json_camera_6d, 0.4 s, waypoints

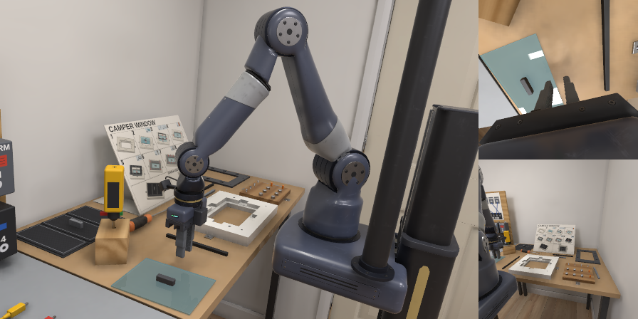R -132 214 835, -12 96 25, 36 -20 91, 24. Base. Camera 481, 11 -96 -25
{"arm": {"position": [-0.132, 0.214, 0.835], "rotation": [-0.924, -0.199, 0.326, 0.363, -0.195, 0.911], "gripper": 0.024}, "base": [0.000, 0.000, 0.000]}

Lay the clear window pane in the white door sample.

{"arm": {"position": [-0.161, 0.216, 0.756], "rotation": [-0.917, -0.195, 0.347, 0.382, -0.183, 0.906], "gripper": 0.024}, "base": [0.000, 0.000, 0.000]}
